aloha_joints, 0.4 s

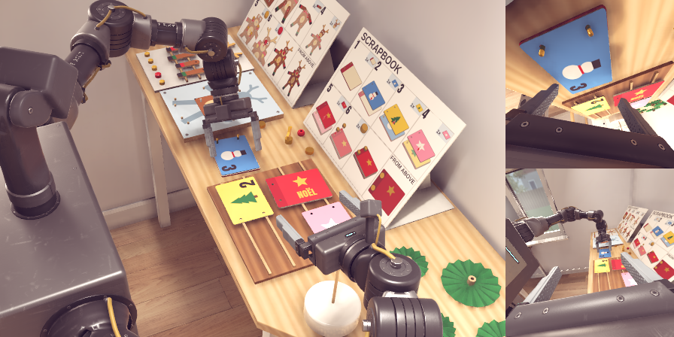R joints 59 42 -25 119 -60 26 -99, 461 -103 320, -3 98 -19, 100 4 3, 110. L joints 95 57 -109 80 -64 40 -12, 528 380 49, -7 -59 -81, 77 -54 33, 110. Torso joints 627. Camera 60 -712 1078, 31 66 -68, 91 -42 1
[1.665, 0.987, -1.899, 1.397, -1.112, 0.693, -0.206, 1.00, 1.033, 0.728, -0.443, 2.074, -1.056, 0.459, -1.731, 1.00, 0.627]

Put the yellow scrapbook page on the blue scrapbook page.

[1.708, 1.015, -1.927, 1.569, -0.998, 0.638, -0.743, 1.00, 1.034, 0.728, -0.443, 2.073, -1.056, 0.459, -1.731, 1.00, 0.627]
